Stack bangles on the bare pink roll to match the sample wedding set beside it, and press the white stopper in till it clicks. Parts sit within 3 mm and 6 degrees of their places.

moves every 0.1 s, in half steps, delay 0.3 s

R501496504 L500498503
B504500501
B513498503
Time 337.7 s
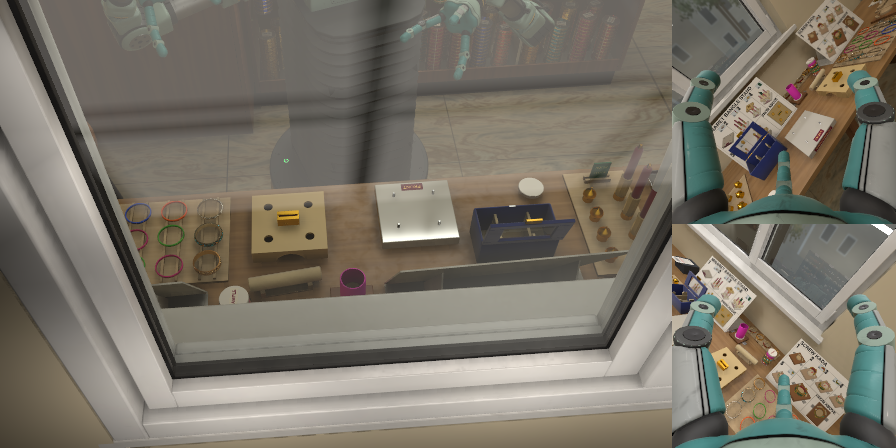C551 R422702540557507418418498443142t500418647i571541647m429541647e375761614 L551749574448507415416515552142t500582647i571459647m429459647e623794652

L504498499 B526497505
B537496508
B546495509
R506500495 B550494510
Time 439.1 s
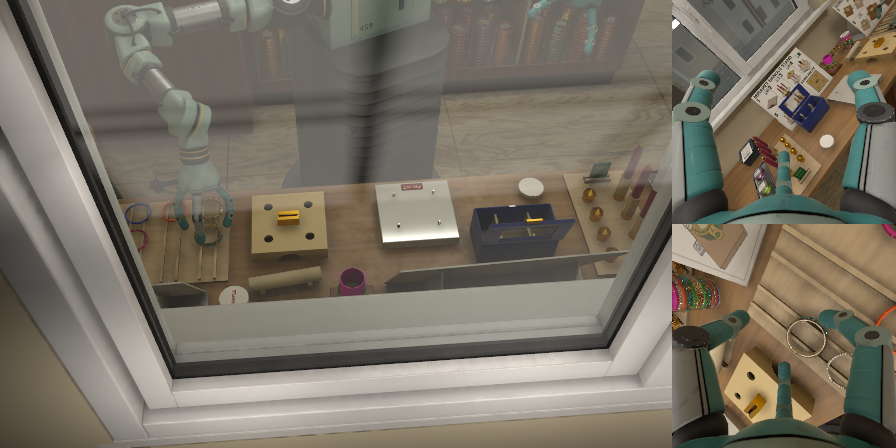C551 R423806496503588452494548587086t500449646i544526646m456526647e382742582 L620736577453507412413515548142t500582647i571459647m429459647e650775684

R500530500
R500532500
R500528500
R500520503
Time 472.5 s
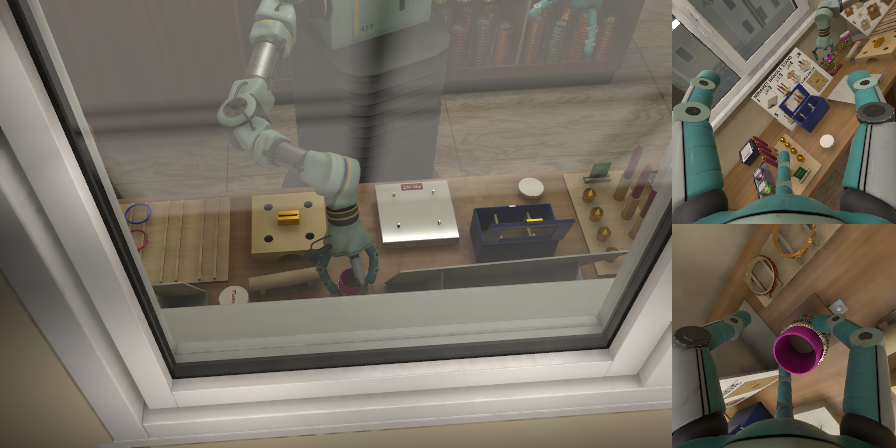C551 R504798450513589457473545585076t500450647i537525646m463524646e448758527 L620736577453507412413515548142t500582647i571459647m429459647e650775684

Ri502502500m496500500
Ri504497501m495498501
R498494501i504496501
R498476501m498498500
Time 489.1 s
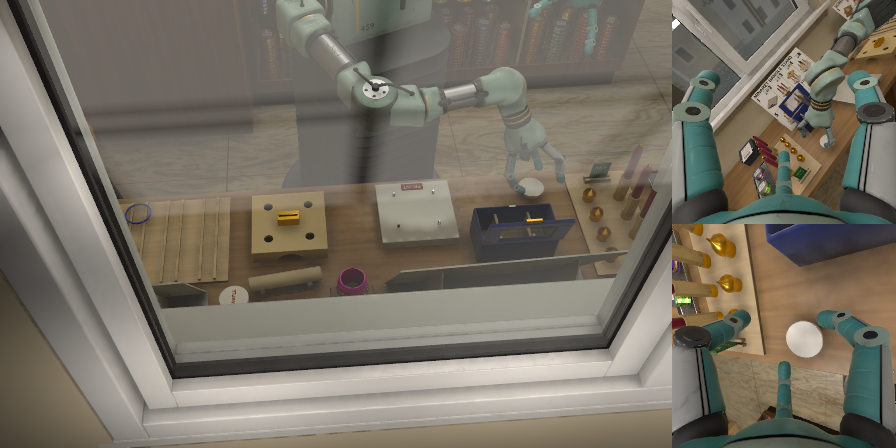C551 R609808530541586469431552551083t500450647i543525646m457525646e515757538 L620736577453507412413515548142t500582647i571459647m429459647e650775684

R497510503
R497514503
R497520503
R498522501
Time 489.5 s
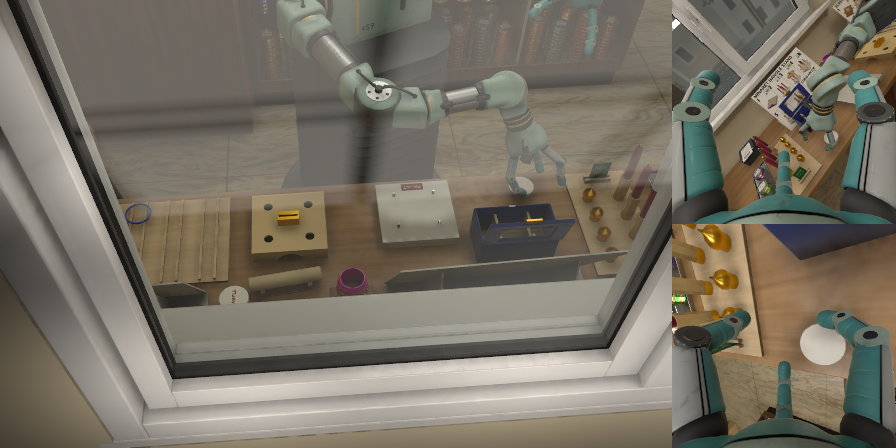C551 R610811530541586469431552551083t500450647i543525646m457525646e516759539 L620736577453507412413515548142t500582647i571459647m429459647e650775684

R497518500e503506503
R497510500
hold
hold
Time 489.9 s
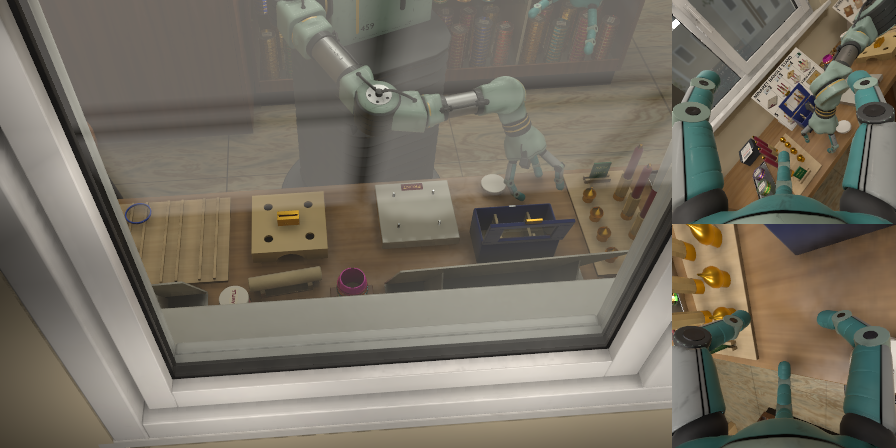C551 R610815531541586469431552551083t500450647i543525646m457525646e516762539 L620736577453507412413515548142t500582647i571459647m429459647e650775684

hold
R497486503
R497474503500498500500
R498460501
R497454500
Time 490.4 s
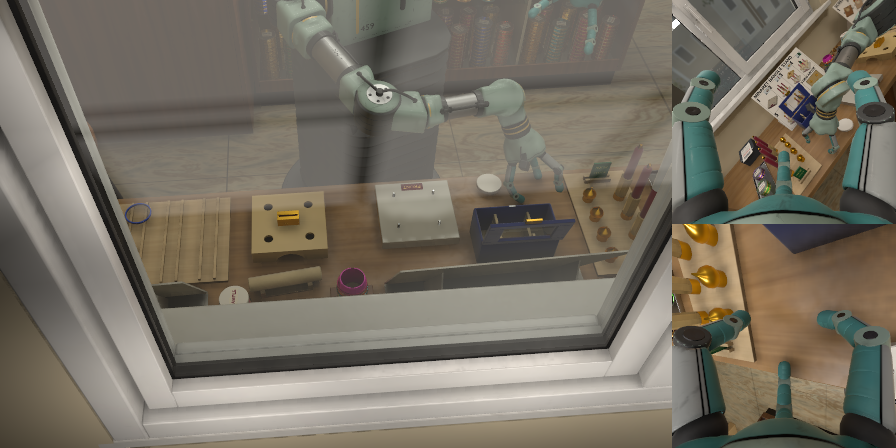C551 R610816530541586469431552551083t500450647i543525646m457525646e516761539 L620736577453507412413515548142t500582647i571459647m429459647e650775684

R496460501
R496472501
R498486501
R498492501
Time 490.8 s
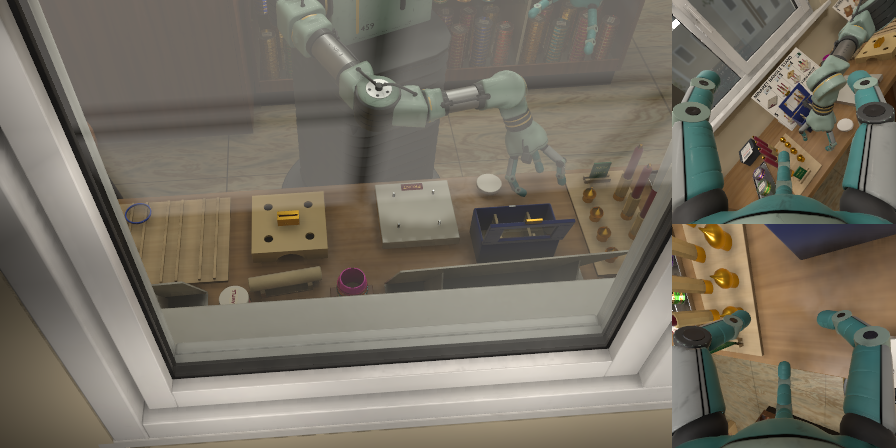C551 R610809530541586469430552550083t500450647i543525646m457525646e516758539 L620736577453507412413515548142t500582647i571459647m429459647e650775684

hold
hold
hold
hold
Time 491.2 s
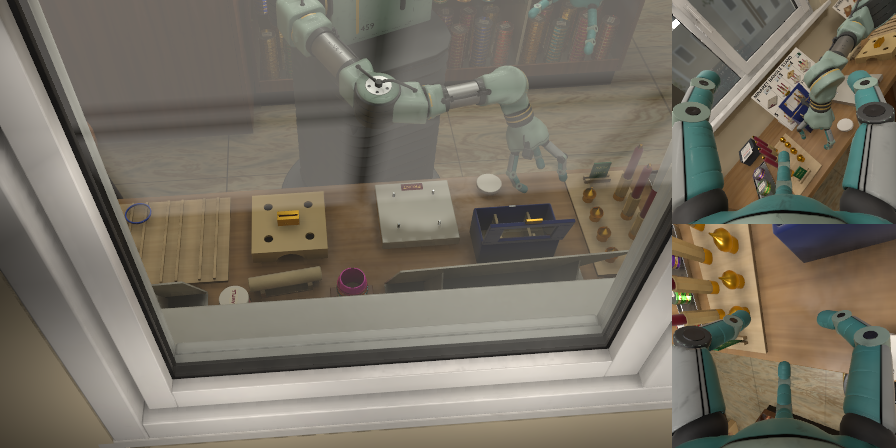C551 R610807530541586469430552550083t500450647i543525646m457525646e516755538 L620736577453507412413515548142t500582647i571459647m429459647e650775684

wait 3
R483498504500494500500
R467498507500488500500
R450498509500480500500
R439496512503474500500
R435496513503468500500
R435496513501466502500
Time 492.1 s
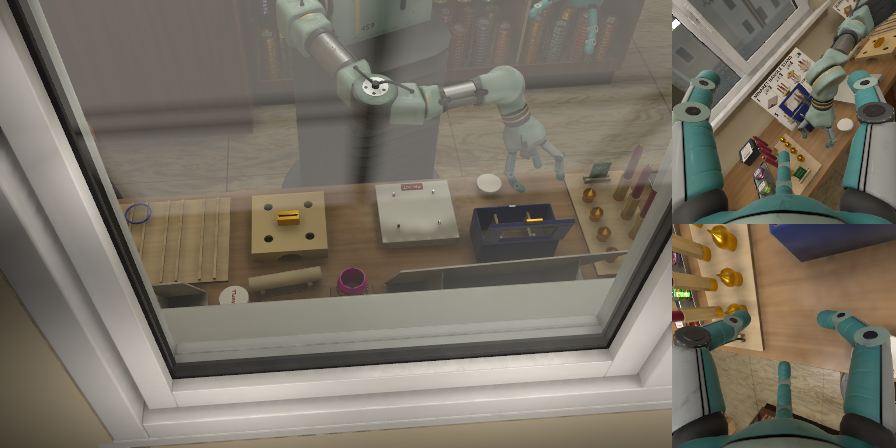C551 R608807531542586471429552548083t500450647i543525646m457525646e513755537 L620736577453507412413515548142t500582647i571459647m429459647e650775684

R436498515501468502500
R441498514501472502500
R452500512501480502500
R467498507500488500500
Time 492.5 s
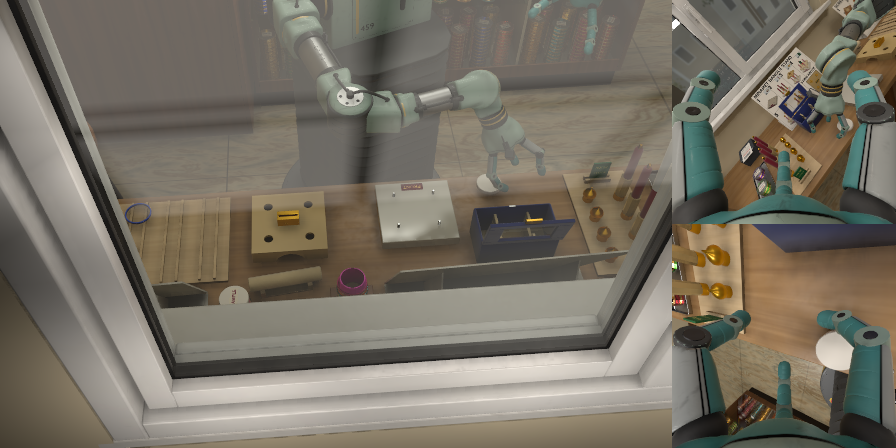C551 R597807533547586480421551534083t500450647i543525646m457525646e500756531 L620736577453507412413515548142t500582647i571459647m429459647e650775684

R483498504500494500500
hold
hold
hold
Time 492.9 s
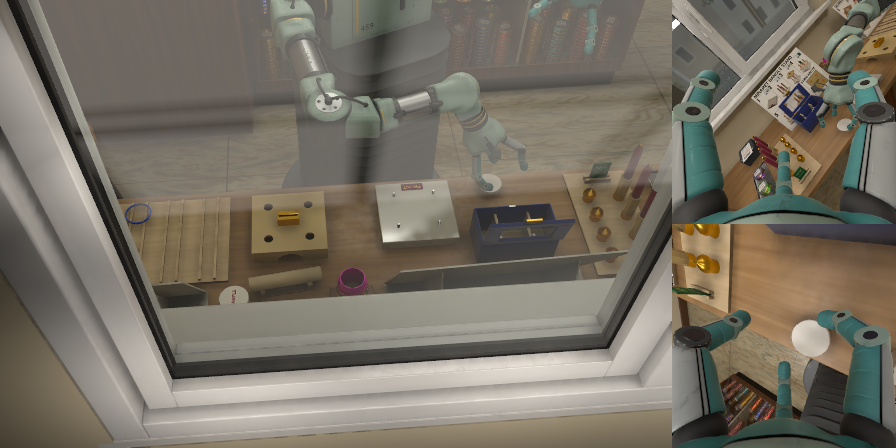C551 R588807535549586487417550522083t500450647i543525646m457525646e490756528 L620736577453507412413515548142t500582647i571459647m429459647e650775684

hold
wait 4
R497508503
R497520503
R497534503
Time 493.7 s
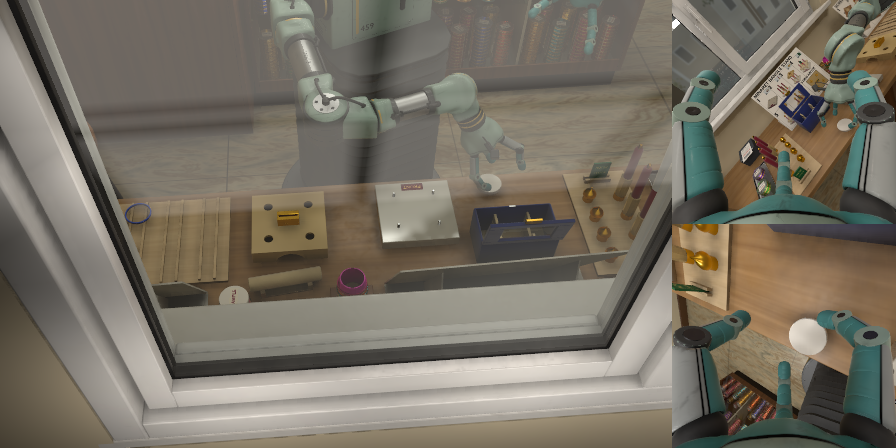C551 R587807535549586487416550521083t500450647i543525646m457525646e490756527 L620736577453507412413515548142t500582647i571459647m429459647e650775684

R496536501
R496532501
R497524500
R498512501
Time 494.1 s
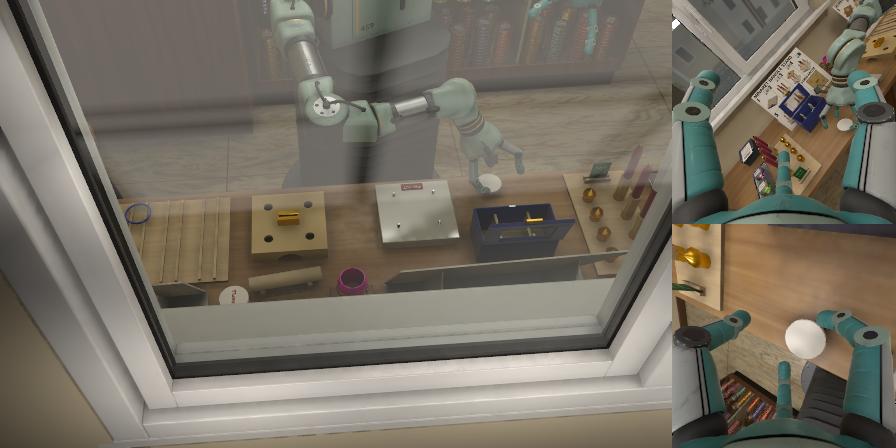C551 R587813536549586487416550521083t500450647i543525646m457525646e490760528 L620736577453507412413515548142t500582647i571459647m429459647e650775684

hold
hold
hold
R498486501
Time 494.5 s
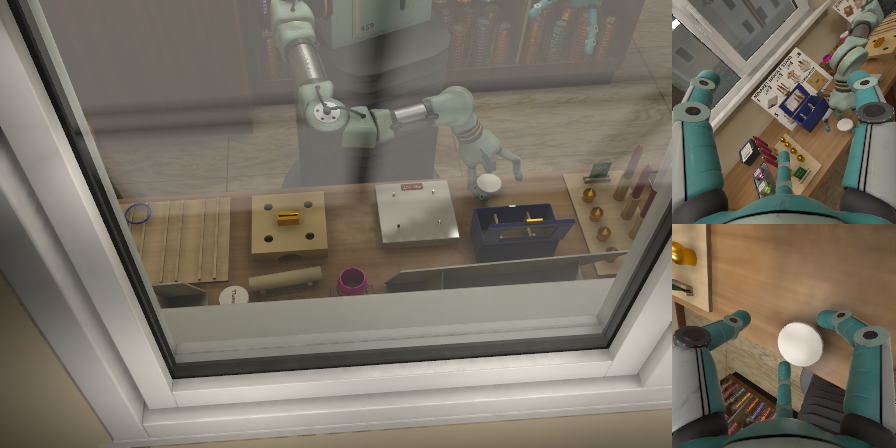C551 R587816536549586487416550521083t500450647i543525646m457525646e489763528 L620736577453507412413515548142t500582647i571459647m429459647e650775684

R498474501
R498460501
R496456501
R497460500
R497472500
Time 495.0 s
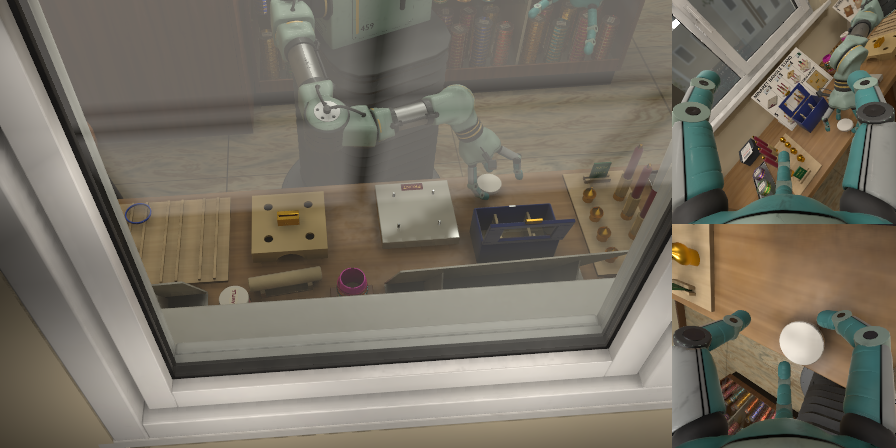C551 R587814536549586487416550521083t500450647i543525646m457525646e490761528 L620736577453507412413515548142t500582647i571459647m429459647e650775684

hold
R497492500
hold
hold
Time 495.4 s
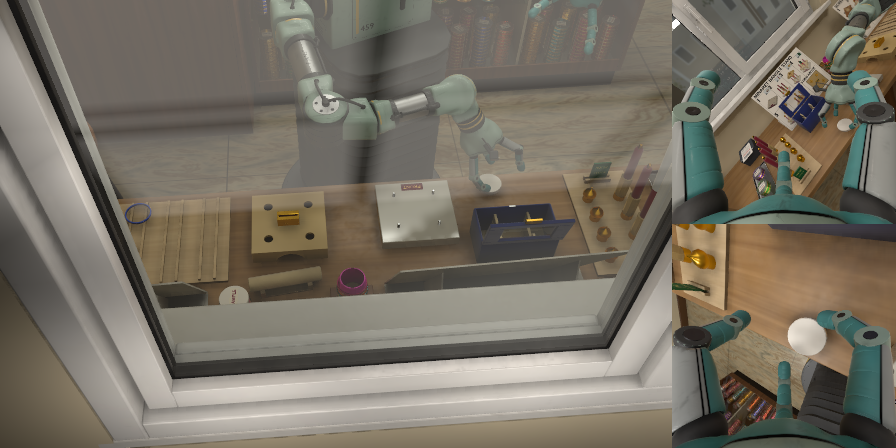C551 R587808536549586487416550521083t500450647i543525646m457525646e490757527 L620736577453507412413515548142t500582647i571459647m429459647e650775684

R497498503
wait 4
R498508501
R498520501
R498532501
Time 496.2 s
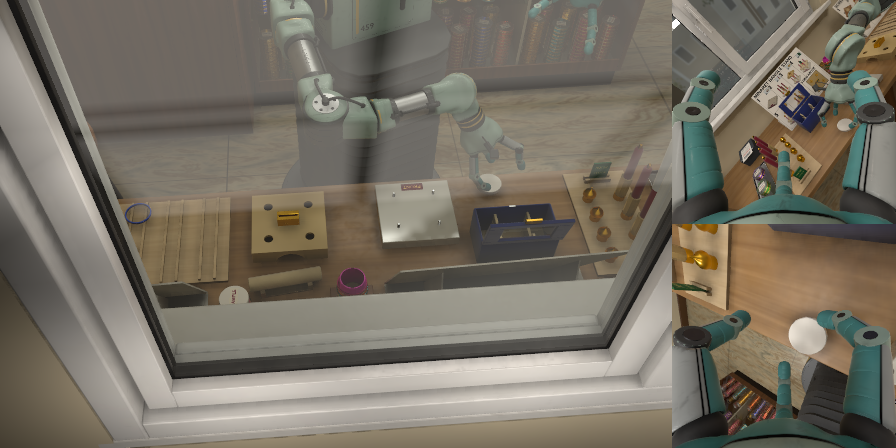C551 R587807536549586487416550521083t500450647i543525646m457525646e490757527 L620736577453507412413515548142t500582647i571459647m429459647e650775684

R498536501
R497532503
R498524501
R497512500
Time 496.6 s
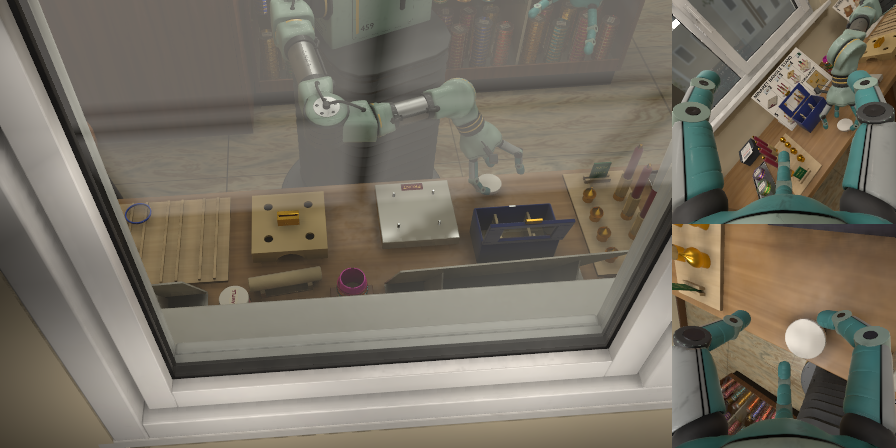C551 R587813536549586487416550521083t500450647i543525646m457525646e490760528 L620736577453507412413515548142t500582647i571459647m429459647e650775684

hold
hold
hold
R498484501
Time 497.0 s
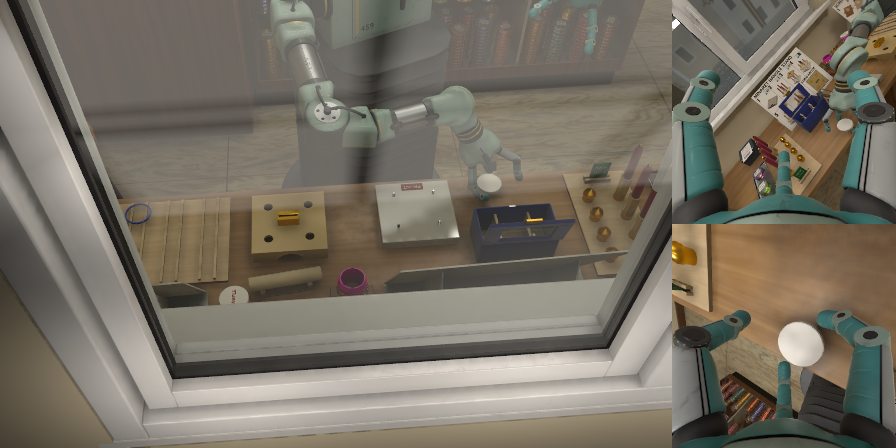C551 R587816536549586487416550521083t500450647i543525646m457525646e490763528 L620736577453507412413515548142t500582647i571459647m429459647e650775684

R498472501
R498460501
R497456503
R496462501
R497472503
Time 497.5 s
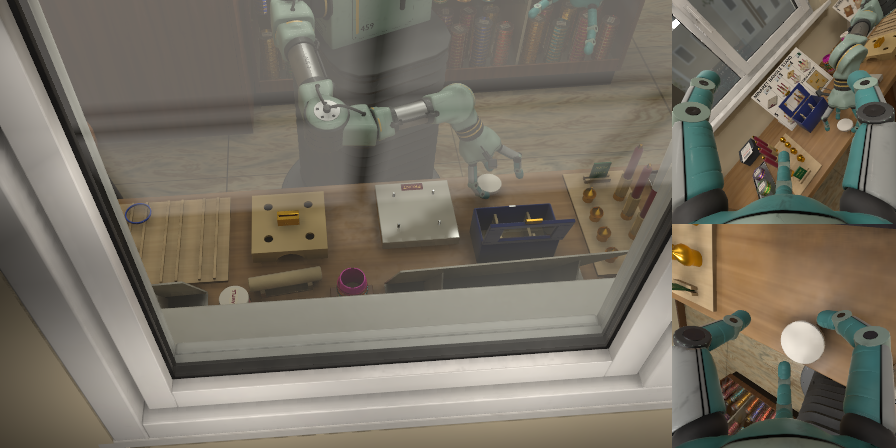C551 R587814536549586487416550521083t500450647i543525646m457525646e490761528 L620736577453507412413515548142t500582647i571459647m429459647e650775684

hold
R498492501
hold
hold
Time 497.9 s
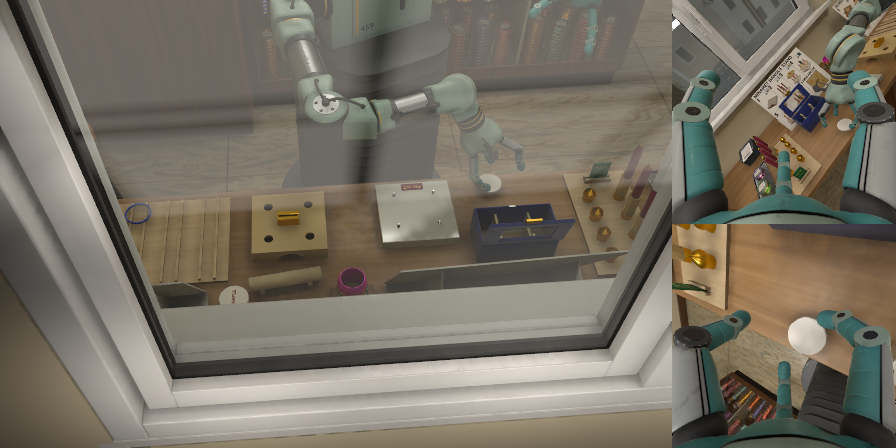C551 R587808536549586487416550521083t500450647i543525646m457525646e490757527 L620736577453507412413515548142t500582647i571459647m429459647e650775684

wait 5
R497508500
R497520500
R497532500
R497536500
R498532501
R498524501
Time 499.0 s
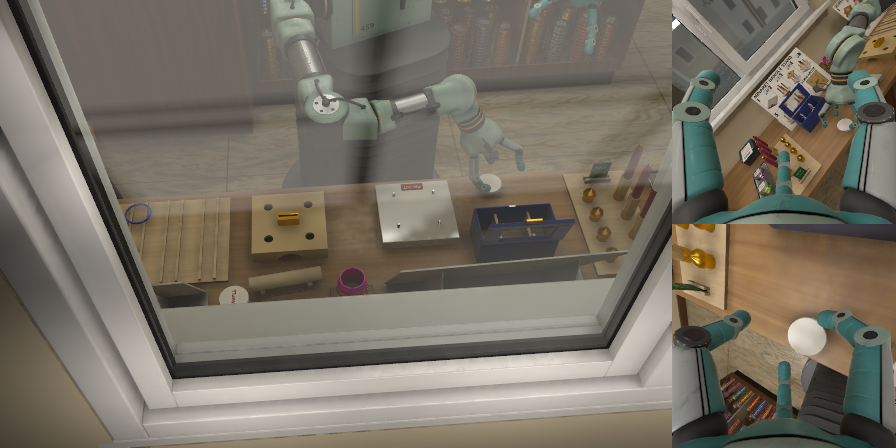C551 R587809536549586487416550521083t500450647i543525646m457525646e490758527 L620736577453507412413515548142t500582647i571459647m429459647e650775684

R498512501
hold
hold
hold
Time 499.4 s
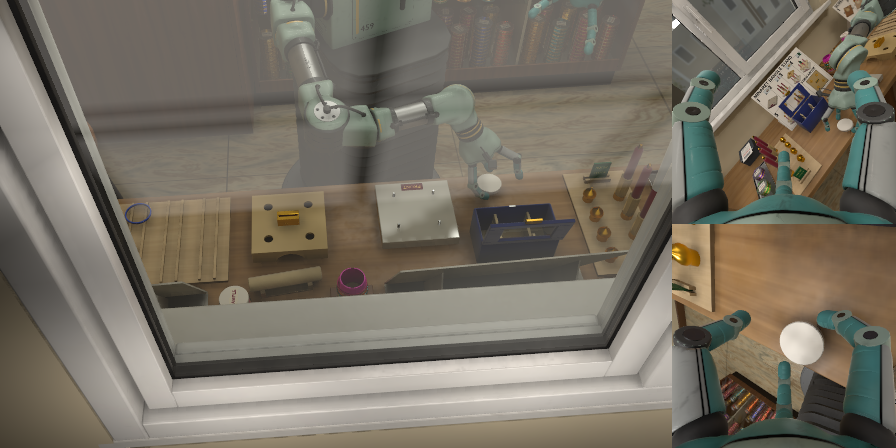C551 R587815536549586487416550521083t500450647i543525646m457525646e490762528 L620736577453507412413515548142t500582647i571459647m429459647e650775684

R498486501
R498474501
R498460501
R497454503
R497460500
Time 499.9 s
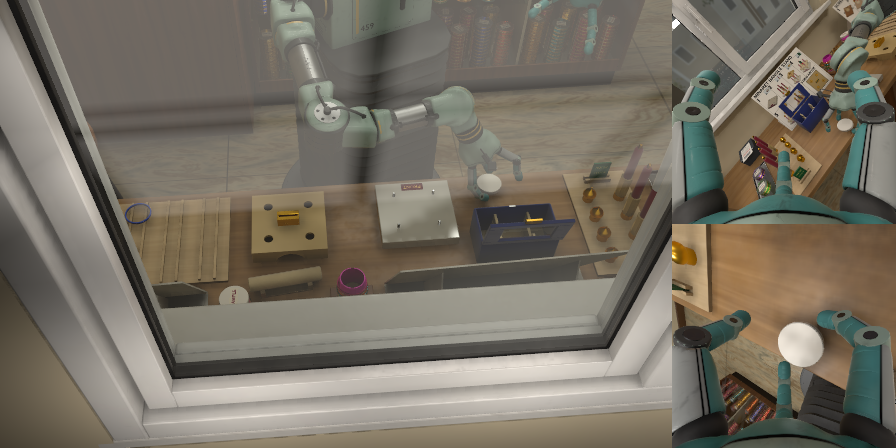C551 R587816536549586487416550521083t500450647i543525646m457525646e490763528 L620736577453507412413515548142t500582647i571459647m429459647e650775684

R497472500
R497486500
hold
hold
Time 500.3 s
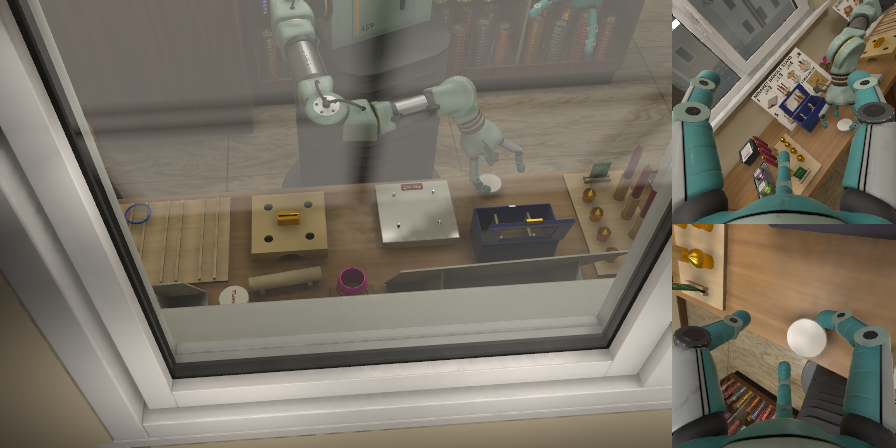C551 R587809536549586487416550521083t500450647i543525646m457525646e490758527 L620736577453507412413515548142t500582647i571459647m429459647e650775684

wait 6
R497508503
R497520503
R497532503
R497536500
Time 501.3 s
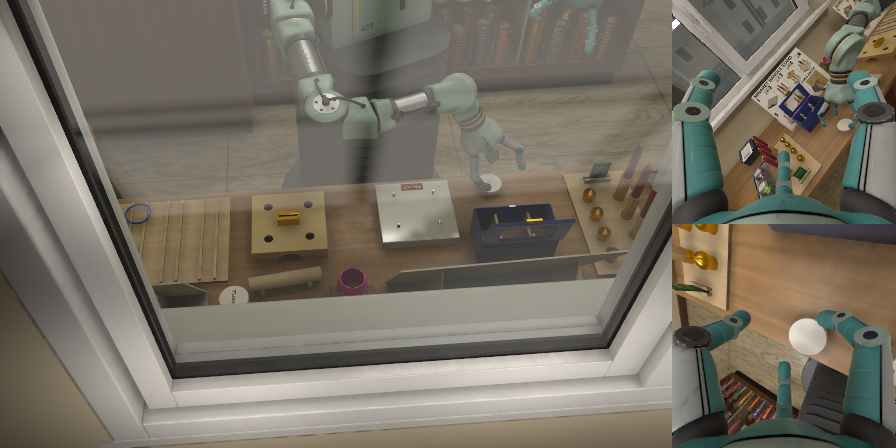C551 R587807536549586487416550521083t500450647i543525646m457525646e490757527 L620736577453507412413515548142t500582647i571459647m429459647e650775684

R498532501
R498524501500500500500
R498512501
hold
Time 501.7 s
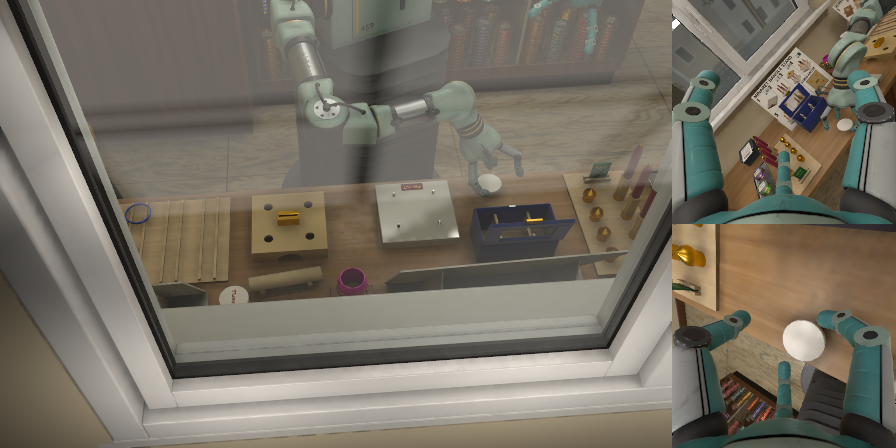C551 R587815536549586487416550521083t500450647i543525646m457525646e490761528 L620736577453507412413515548142t500582647i571459647m429459647e650775684

hold
hold
R497486503
R497472503
R498460501
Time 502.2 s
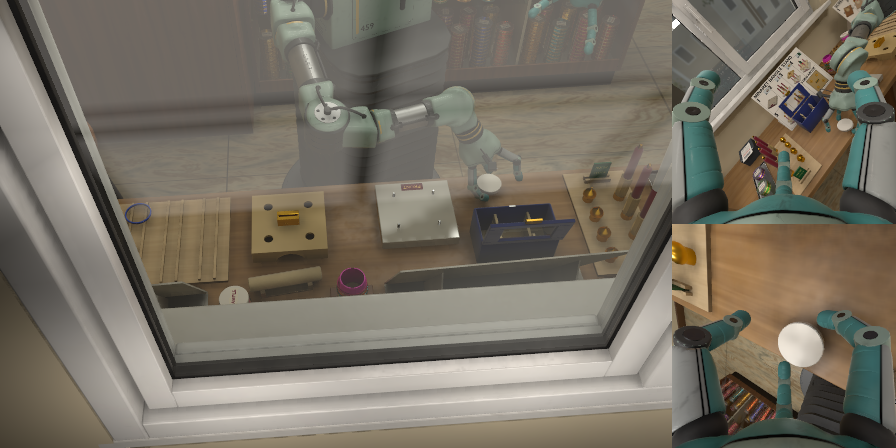C551 R587816536549587487416550521083t500450647i543525646m457525646e490763528 L620736577453507412413515548142t500582647i571459647m429459647e650775684

R497456500
R497462500
R497472500
R498484501
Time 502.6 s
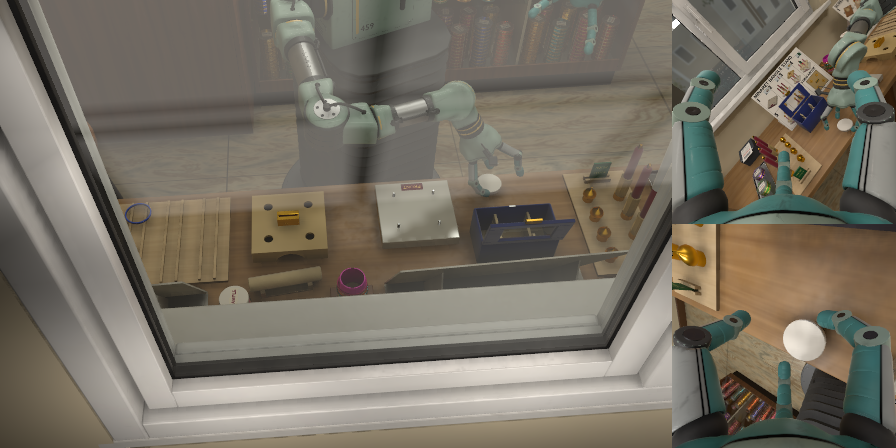C551 R587811536549586487416550521083t500450647i543525646m457525646e490759528 L620736577453507412413515548142t500582647i571459647m429459647e650775684

hold
hold
hold
hold
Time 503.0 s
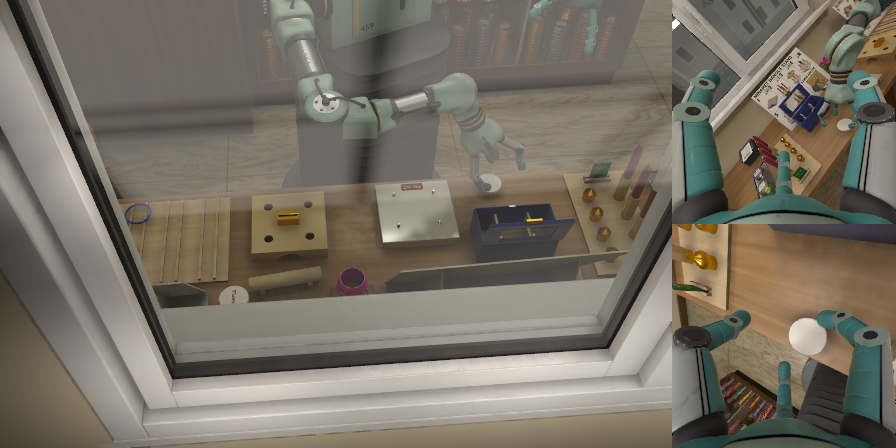C551 R587807536549587487416550521083t500450647i543525646m457525646e490757527 L620736577453507412413515548142t500582647i571459647m429459647e650775684

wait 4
R496510501
R496522501
R496532501
R497534500
R498532501
R498524501
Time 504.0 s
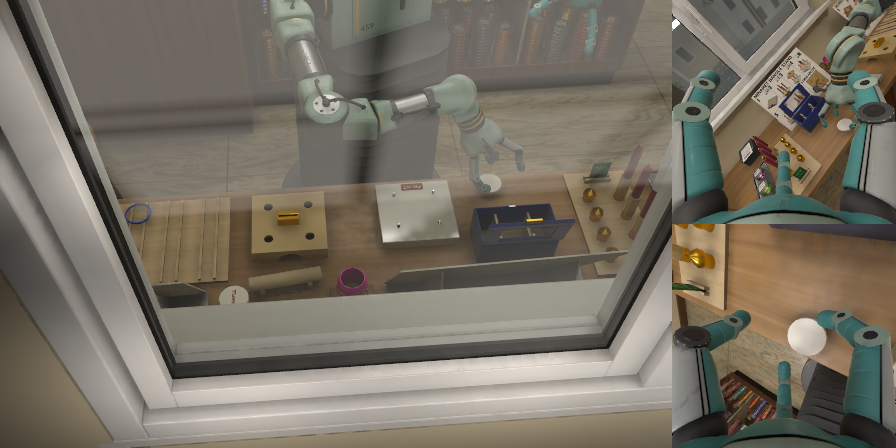C551 R587809536548587488416550521083t500450647i543525646m457525646e490758527 L620736577453507412413515548142t500582647i571459647m429459647e650775684

R498512501
hold
hold
hold
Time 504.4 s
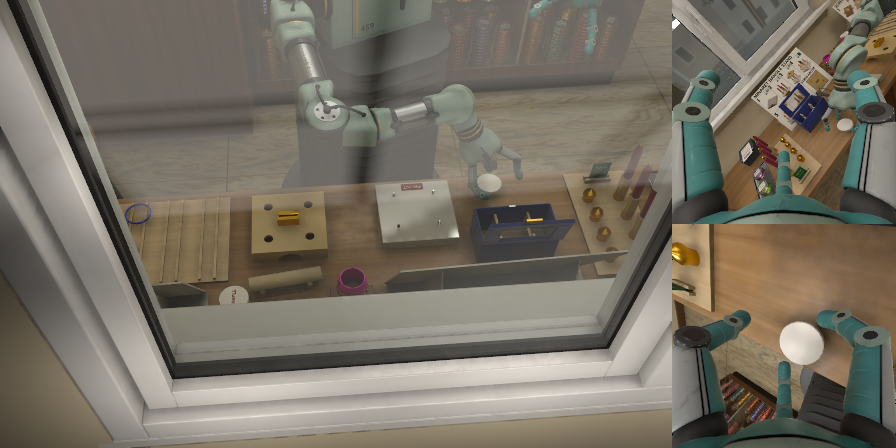C551 R587816536548587487416550521083t500450647i543525646m457525646e490762528 L620736577453507412413515548142t500582647i571459647m429459647e650775684

R497498500
R497500500
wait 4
Rt500508500i493496500m507495500
Rt500512500i489494500m510493500
Rt500512500m506496500
Rt500501500i497499500m504498500
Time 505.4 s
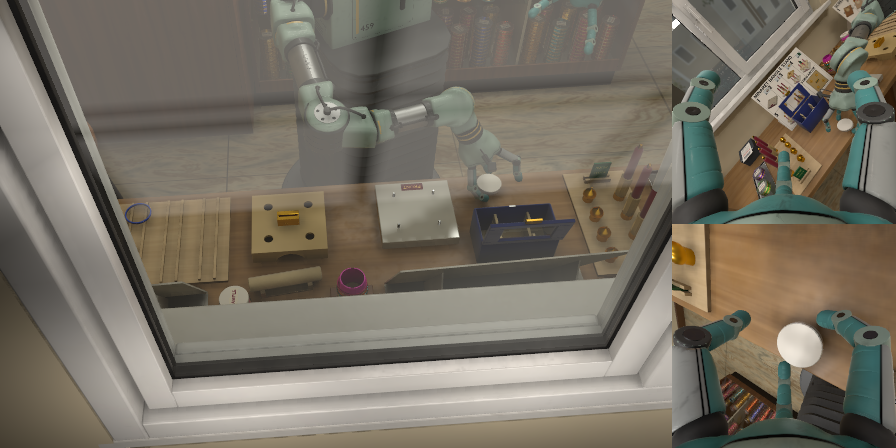C551 R587817535548587487416550521083t500450647i543524646m457525646e489763528 L620736577453507412413515548142t500582647i571459647m429459647e650775684

Rt500508497i488493496m517490496
Rt500519493i475486489m532482489
Rt500528489i466480482m542476481
Rt500520492i470486485m541477481
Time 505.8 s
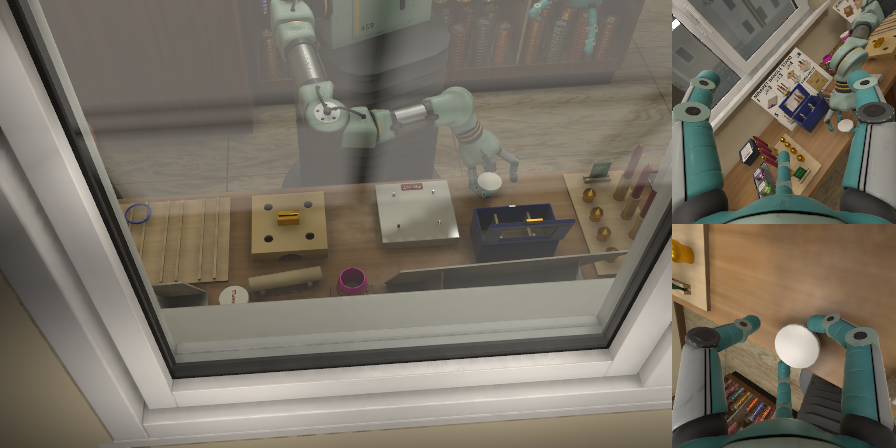C551 R587817536548587488416550521066t500461646i532518646m460523647e490763528 L620736577453507412413515548142t500582647i571459647m429459647e650775684

Rt500506498i472494489m535486486
Rt500477510i501514505m504504502
R497486503t500472511i501517505m505506502
R497468503t500475508i501517504m505507502
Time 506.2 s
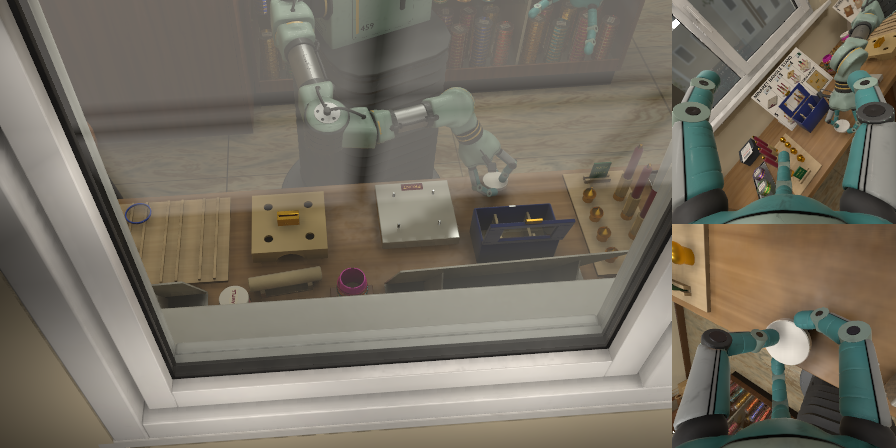C551 R587817535548587488416550521038t500486637i531503642m465510645e489763528 L620736577453507412413515548142t500582647i571459647m429459647e650775684

R492440497t500495501i497511501m507505501
R484414487500504500500t500504499i495507500m509505500
R468400472500510500500i493503500
R452404459500518500500i492500499m509502499
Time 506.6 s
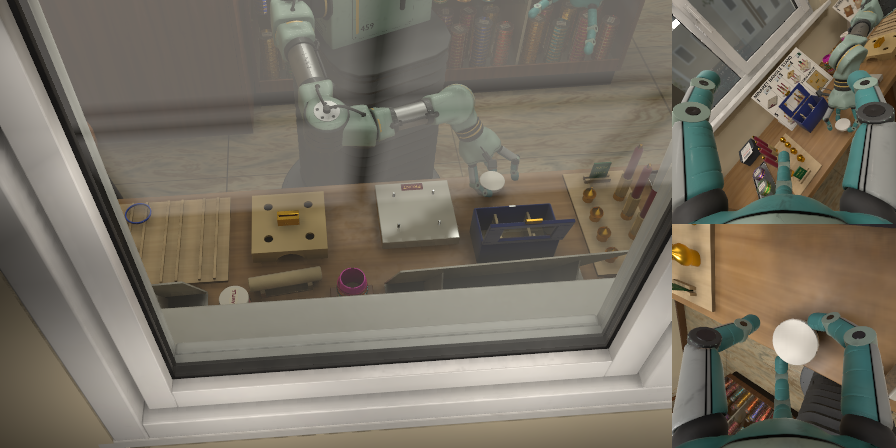C551 R587814536549586488416550521064t500459648i536520648m465517647e489762528 L620736577453507412413515548142t500582647i571459647m429459647e650775684

R439414447500524500500i491497498m509500498
R431424438500530500500i489496498m510498498
R426436432500534500500i488494497m510497497
R420454429500538500500i488493497
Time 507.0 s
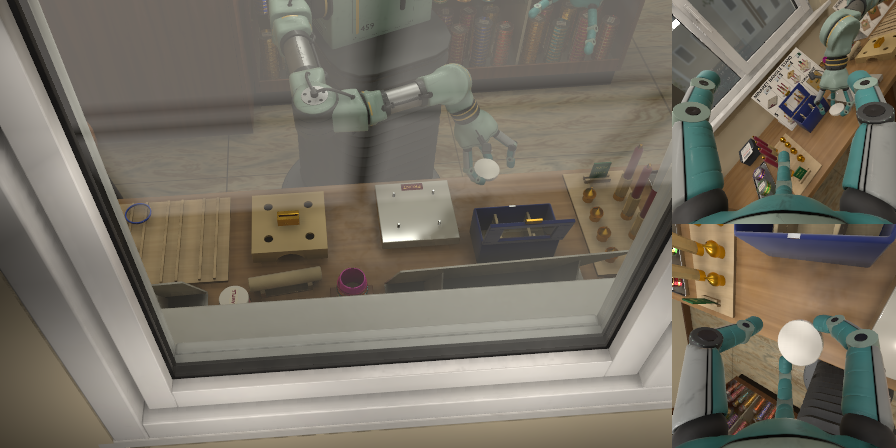C551 R579795528547586483419550530063t500464647i536525648m467522648e482748525 L620736577453507412413515548142t500582647i571459647m429459647e650775684

R416472427500538500500i487493497m511496497
R415486425500540500500i486493497
R418496426500540500500i485494497m512497497
R418500426500540500500i485495496m513497497
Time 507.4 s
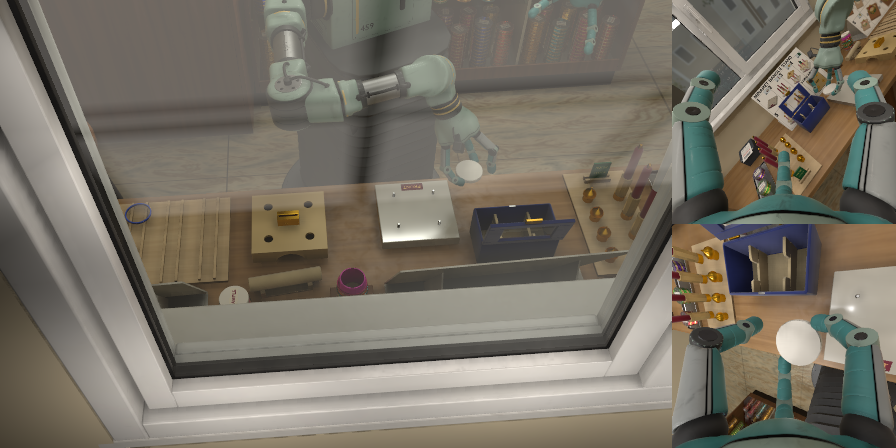C551 R567786516543586473427550545061t500465647i536521647m467520647e473742525 L620736577453507412413515548142t500582647i571459647m429459647e650775684

R418500426498540501500i484496496m514497496
R417500424498540501500i483496496m514496496
R415500423500540500500i483497496m515496496
R412500422500540500500i482497496m516497496
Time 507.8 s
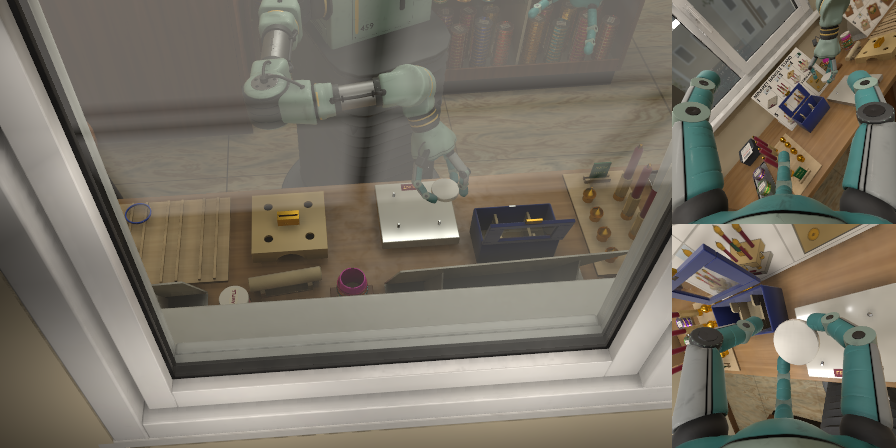C551 R552785501535586464441550563059t500465647i534517647m466519647e462741525 L620736577453507412413515548142t500582647i571459647m429459647e650775684

R411500421500536500500m517497496
R411500421500534500500i481498495
R414500421500528500500m518497495
R418502426498522501500i480498495m519497495
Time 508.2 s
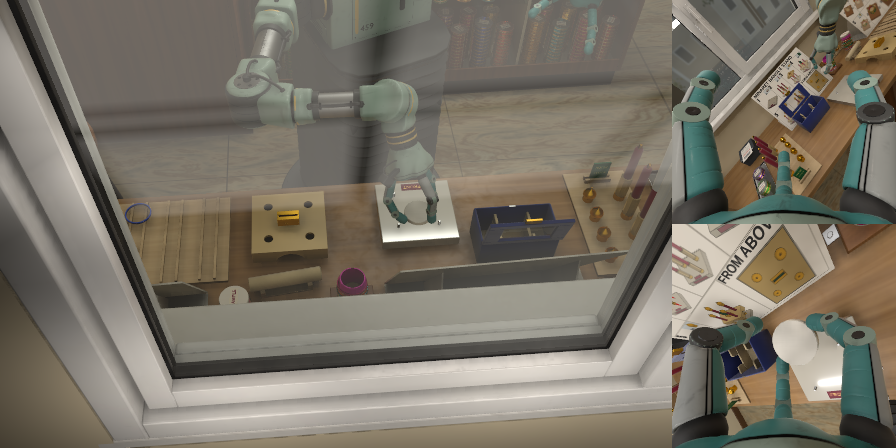C551 R534786484523587455461550577058t500465647i534517647m466518647e452741526 L620736577453507412413515548142t500582647i571459647m429459647e650775684

R426500435498514501500m520497495
R438500446i479498495
R452498459m521497495
R469498474i478498494m522497494
